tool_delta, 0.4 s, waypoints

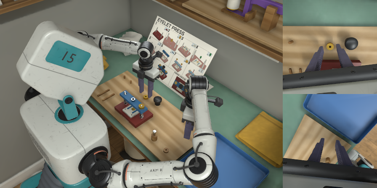R 186 907 729, -1 100 1, -39 0 -92, 38. L 15 978 1038, 0 100 0, 76 0 -65, 43. Base. Camera 1031, 0 69 72, 100 1 0

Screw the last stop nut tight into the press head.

R504502501500501492500 L500500500 B500500500
